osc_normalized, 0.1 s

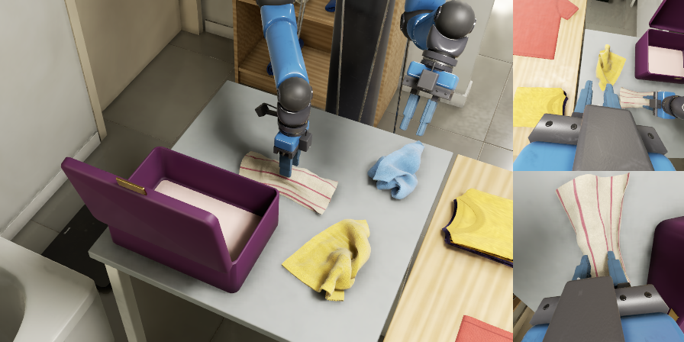R 470 69 58, 4 0 -100, 100 6 4, 34. L 463 338 309, 64 0 -77, -1 -100 0, 24. Base. Camera 1448 541 1225, -58 -34 -74, -50 87 0

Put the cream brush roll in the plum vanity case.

[0.003, 0.001, 0.003, 0.000, 0.000, 0.000, 0.34, 0.000, 0.000, 0.000, 0.000, 0.000, 0.000, 0.49, 0.000, 0.000, 0.000]
